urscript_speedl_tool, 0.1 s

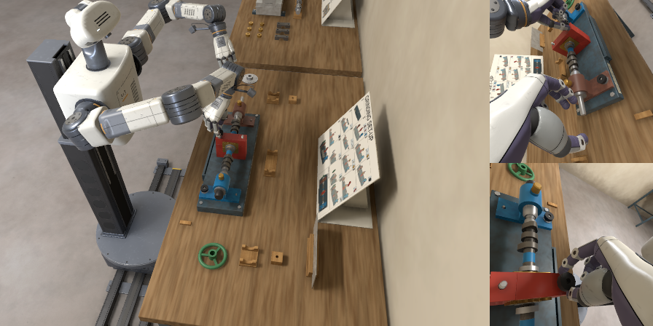R -98 992 1068, 0 100 0, -61 0 -79, 2, tips 2 34 125, 30 59 125, 7 44 72, -10 41 64, -21 40 58. L -76 938 1391, 26 97 3, -10 -1 100, 48, tips 15 -15 124, 24 -78 125, 6 -78 125, -10 -41 66, -22 -39 60. Base. Camera 1145, 0 74 68, 100 0 0

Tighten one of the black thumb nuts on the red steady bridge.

speedl(in_tool([0.000, 0.000, 0.000, 0.00, 0.00, 0.00]), a=5) # right
rq_move(255) # right
set_thumb([0.021, 0.002, -0.012]) # right
set_index([-0.019, 0.011, -0.002]) # right
set_middle([0.000, 0.000, 0.000]) # right
set_ring([0.000, 0.000, 0.000]) # right
set_little([0.000, 0.000, 0.000]) # right
speedl(in_tool([0.000, 0.000, 0.000, 0.00, 0.00, 0.00]), a=5) # left
rq_move(127) # left
set_thumb([0.000, 0.000, 0.000]) # left
set_index([0.000, 0.000, 0.000]) # left
set_middle([0.000, 0.000, 0.000]) # left
set_ring([0.000, 0.000, 0.000]) # left
set_little([0.000, 0.000, 0.000]) # left
set_base([0.000, 0.000, 0.00])
